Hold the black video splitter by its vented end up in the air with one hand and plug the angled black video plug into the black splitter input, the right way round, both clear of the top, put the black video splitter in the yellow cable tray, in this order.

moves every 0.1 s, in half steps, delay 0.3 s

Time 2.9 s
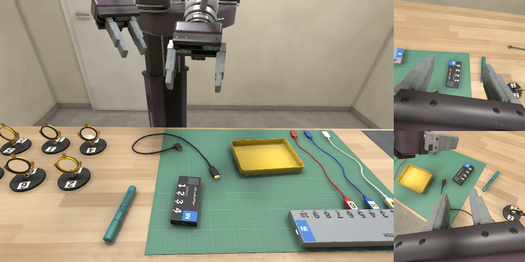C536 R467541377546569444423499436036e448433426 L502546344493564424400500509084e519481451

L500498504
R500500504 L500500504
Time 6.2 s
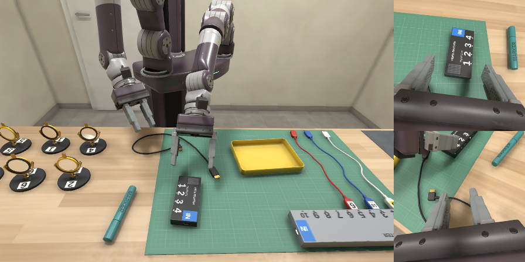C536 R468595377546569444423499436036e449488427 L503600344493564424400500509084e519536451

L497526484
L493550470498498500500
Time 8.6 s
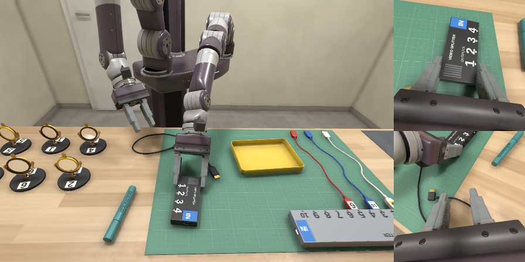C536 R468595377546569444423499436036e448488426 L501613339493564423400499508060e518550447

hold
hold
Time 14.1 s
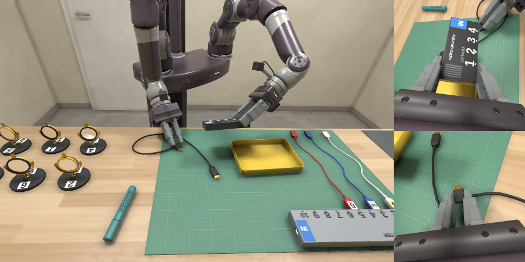C536 R489615383539567437415500448019e466507420 L536589380429560463488542590060e557520458

R513458481496470504500 L502498504502506502500
R511474483494466506500 L502500502504504504500
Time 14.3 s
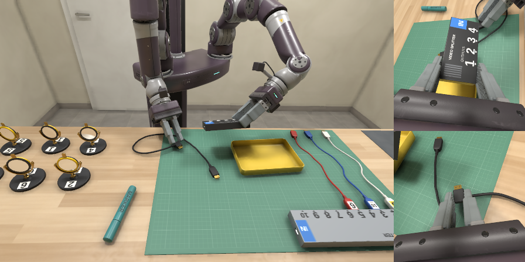C536 R490610383540566437416499446019e466505423 L536589380428560464489541590060e557520458

R510476490492464508500 L500500502504504502500
R508474500490464508500 L500498506502506502500
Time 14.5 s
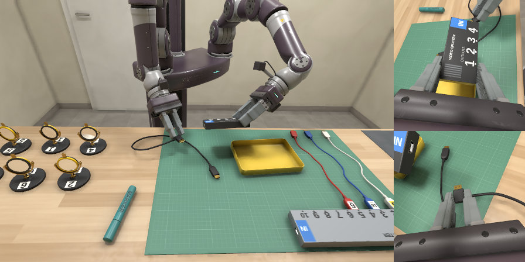C536 R491604381545567440421497438019e465498428 L536589381427560466491541591060e558520457

R506474504490466506500 L500496506502506502500
R506474506490468506500 L502496506504504502500
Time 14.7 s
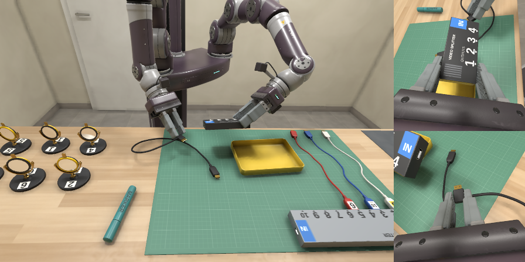C536 R492602379550567445430494429019e463496428 L536589380426560468492539592060e558522456

R506476506490468508500 L502498504504504502500
R506476506490466506500 L502500504502506504500
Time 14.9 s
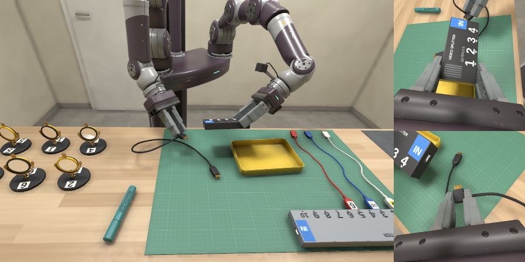C536 R493599379555567450440489420019e462495428 L536589381425560471494538592060e558523456

R504476508488466505500 L502498504502506502500
R502476508488466505500 L500498506504504502500
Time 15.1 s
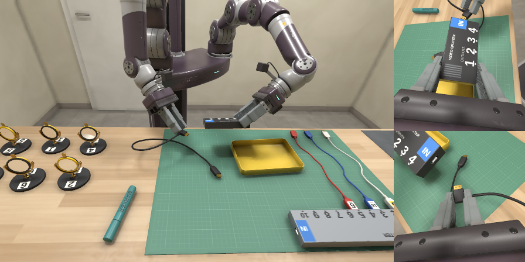C536 R493597379559567454450485414019e461493428 L537589381425560473495536593060e559524455

R502474510488466503500 L500496506504504502500
R501474512490466502500 L500496506504506502500
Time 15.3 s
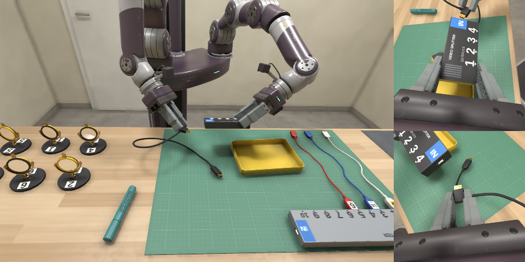C536 R494595379563566460462481409019e460492429 L537589381424560476497535594060e559526454

R504476510490468502500 L502498504502506502500
R526480507492474502500 L500500506502504502500
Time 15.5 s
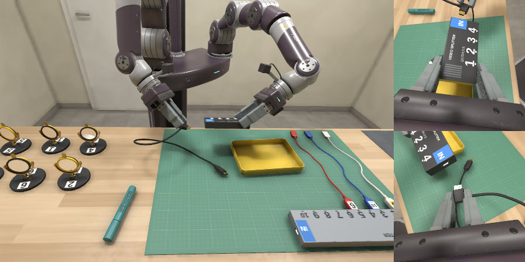C536 R494592380567566465474476406019e459491429 L537589382423560478499533594060e559527454

R546486506494482500500 L502498506504504502500
R536492506
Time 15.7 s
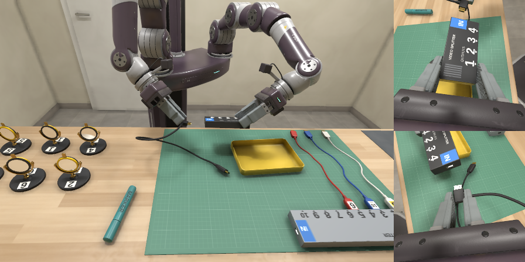C536 R494590381570565471486472405019e459490429 L537589382423560481501532595060e560528453

hold
R500496504500498498500
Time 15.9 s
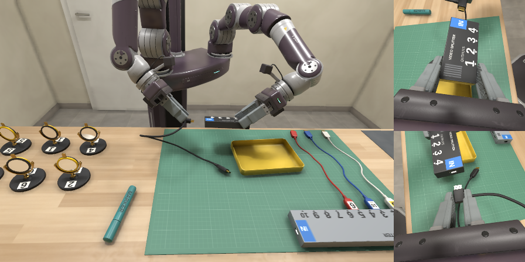C536 R498588381572565475495470405019e459489429 L537590382422560482502531595060e560529453

hold
R500498502500500500500
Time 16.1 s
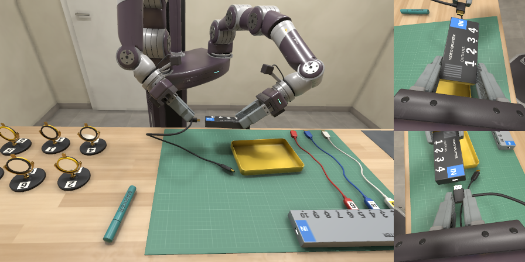C536 R501588382572565476497469405019e461489429 L537590382422560484503530595060e560531452

hold
hold
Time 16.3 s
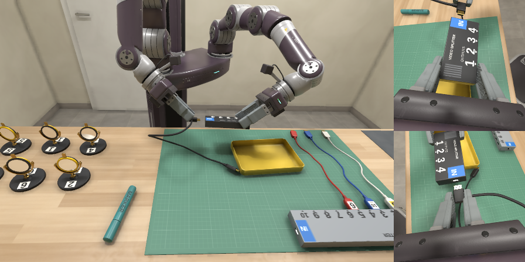C536 R501587382573564477497469405019e461489428 L537590382422560484503530595060e560530452

R504502504
R510506504500502498500
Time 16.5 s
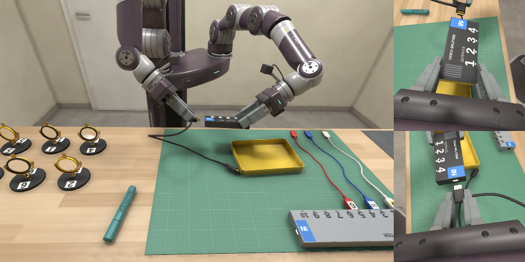C536 R501588382573564477497469405019e461489428 L537590382422560484503530595060e560530452

R512506503
R512504505
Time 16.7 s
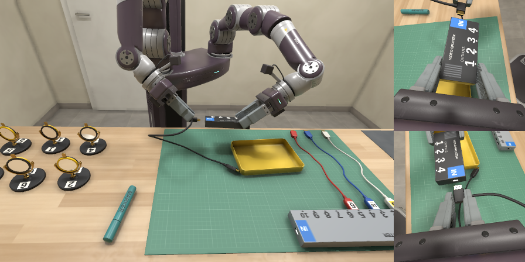C536 R501588382573564477497469405019e461489428 L537590382422560484503530595060e560530452

R510500506
R506498504
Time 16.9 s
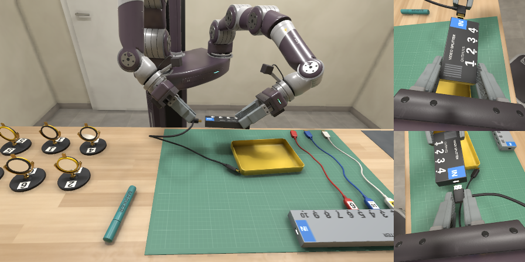C536 R502589382573564477496469405019e462490428 L537590382422560484503530595060e560530452

R506496502
R506498502
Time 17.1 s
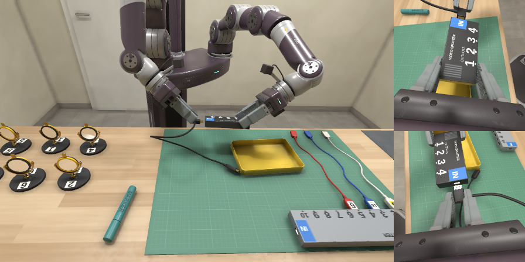C536 R504589382573564476496469405019e462490427 L537590382422560484503530595060e560530452

R508498502
R510498504
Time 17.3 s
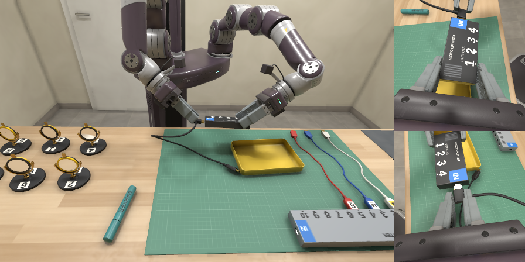C536 R504589382573564476496469405019e462490427 L537590382422560484503530595060e560530452

R508496504
R506498504500500498500
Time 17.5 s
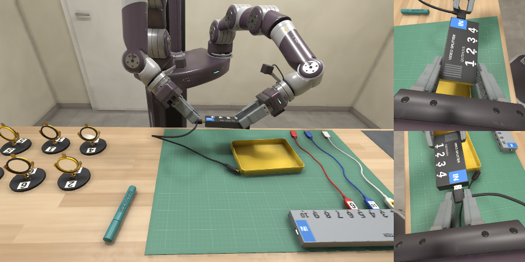C536 R505589382573564476496469405019e463490427 L537590382422560484503530595060e560530452

R504498502
hold
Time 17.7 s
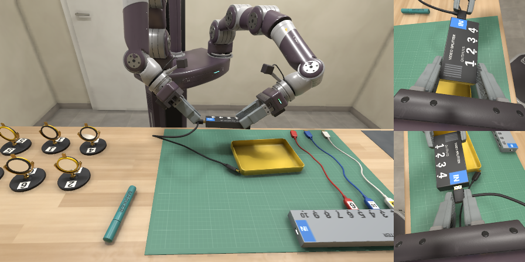C536 R506589382573564476496469405019e463490428 L538590382422560483503530595060e560530452

hold
R510498504500498496500
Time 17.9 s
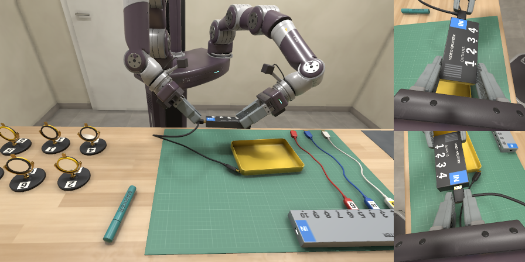C536 R506589382573564476496470405019e463490428 L538589382422560483503530595060e560530452

R516498503500498494500
R520498501500498492500
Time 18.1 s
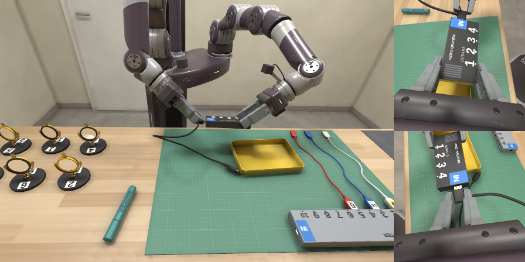C536 R506589382573564476496470405019e463490427 L538589382422560483503530595060e560530452

R520498501500496490500
R522500503499496488500
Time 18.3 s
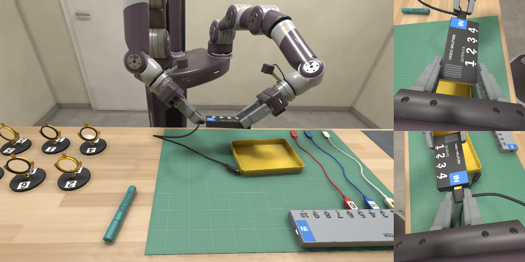C536 R506589382574563477496470405019e463490427 L538589382422561483503530595060e560530452

R520500503500498490500
hold
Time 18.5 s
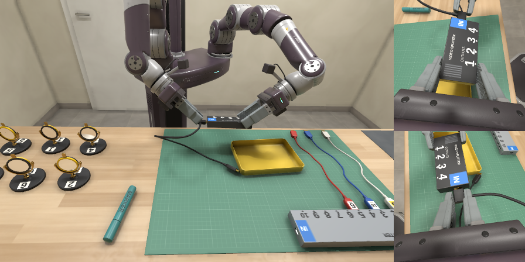C536 R508589382575562477496470405019e464491426 L539589382423561483502530595060e561530452

R514496503500500500500
R514496503500500502500
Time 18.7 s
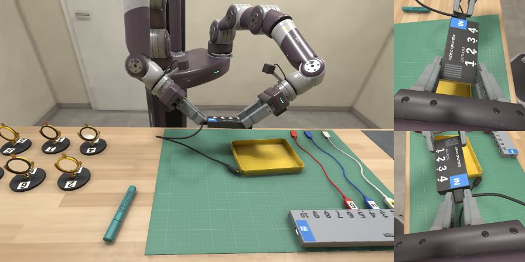C536 R509590382577560477495470405019e464492425 L539589382423561483502530595060e561530452

R512496503498500500500
R502496504500500500500
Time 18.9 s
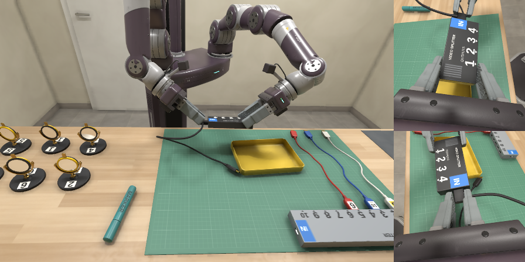C536 R509590382577560477495470405019e464492425 L539589382423561483502530595060e561530453

R492496504500498502500
R488498505
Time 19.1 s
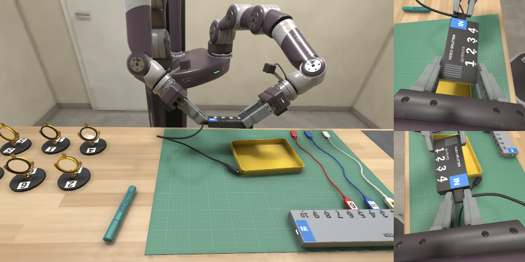C536 R509590382575562477495470405019e464492426 L539589382423561482502530595060e561530453

R486498505500500500500
hold
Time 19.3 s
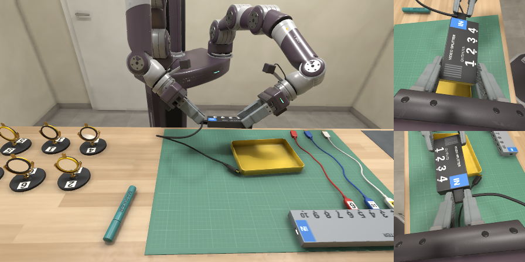C536 R508589382574562476495470405019e464491427 L539589382422560483502530595060e561530452

hold
hold
